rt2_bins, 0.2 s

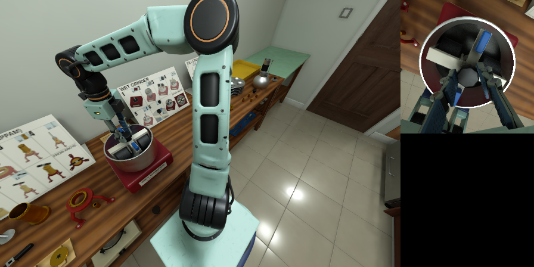R 456 29 253, 1 1 -100, 64 -77 0, 38. Base. Camera -25 79 673, 45 -48 -75, -73 -68 0

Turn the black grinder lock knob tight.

0 127 128 128 128 127 43 205 128 128 128
